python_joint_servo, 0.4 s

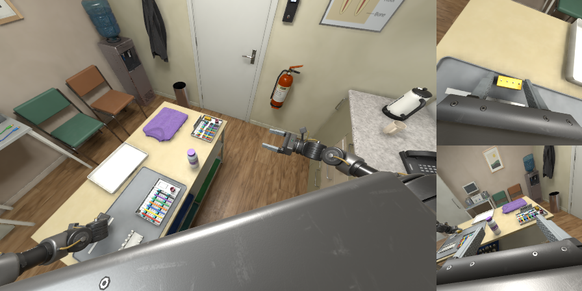R joints -10 57 -16 94 -14 31 -131, 478 -378 298, 69 71 -16, 70 -70 -14, 110. L joints 27 54 -93 79 -1 -58 -37, 366 561 34, 35 55 -76, 84 -54 0, 63. Torso joints 934. Base. Camera 118 -19 882, 54 -15 -83, -26 -96 0
right.servo_j([-0.171, 0.998, -0.275, 1.644, -0.247, 0.545, -2.286])
right.gripper.move(0.110)
left.servo_j([0.465, 0.949, -1.629, 1.383, -0.015, -1.013, -0.650])
left.gripper.move(0.063)
torso.move(0.934)
base.move(0.000, 0.000, 0.000)

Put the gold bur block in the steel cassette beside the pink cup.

left.servo_j([0.464, 0.945, -1.629, 1.378, -0.015, -1.011, -0.650])
left.gripper.move(0.010)
